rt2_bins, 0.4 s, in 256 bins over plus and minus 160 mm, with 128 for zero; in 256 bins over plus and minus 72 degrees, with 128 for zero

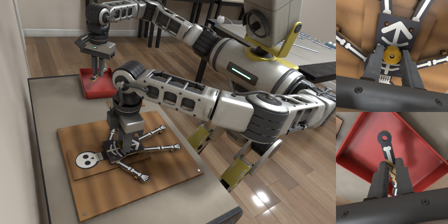R 427 -387 59, 0 0 -100, 63 -77 0, 13. L 510 -39 33, 0 0 -100, 14 99 0, 27. Base. Camera 746 327 483, -58 -56 -59, -77 61 18

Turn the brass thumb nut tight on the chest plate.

0 128 128 128 128 128 128 255 128 128 128 128 128 128 138 128 128 128
